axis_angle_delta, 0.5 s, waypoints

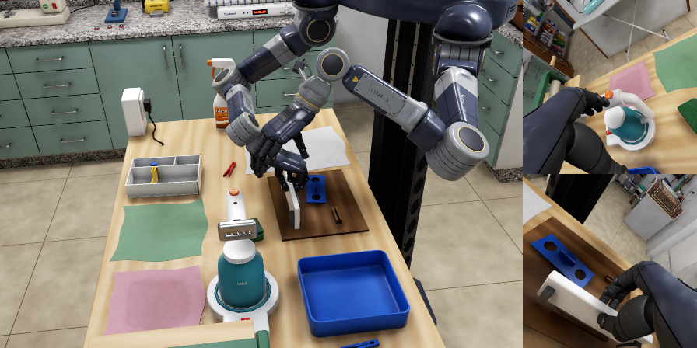R 343 -82 103, -3 3 -100, -76 65 5, 9, tips 15 34 124, 23 57 125, 6 58 125, -10 41 57, -21 40 52. L 516 30 322, 0 1 -100, -90 43 1, 96, tips 15 12 123, 21 -106 124, 4 -106 125, -13 -107 122, -28 -104 102. Base. Camera 1226 650 936, -59 -57 -57, -67 74 -4

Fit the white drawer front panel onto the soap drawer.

right position: 0.9 -7.2 6.5; rotation: 0.06 -0.04 -1.00 1.2; gripper: 0.0; thumb: 0.2 1.9 -0.7; index: -0.2 -1.0 -0.4; middle: 0.0 -1.0 -0.4; ring: -0.1 0.2 -0.1; little: 0.0 0.2 -0.2
left position: 0.0 0.0 0.0; rotation: 0.02 -1.00 0.00 0.1
base: 0.0 0.0 0.0
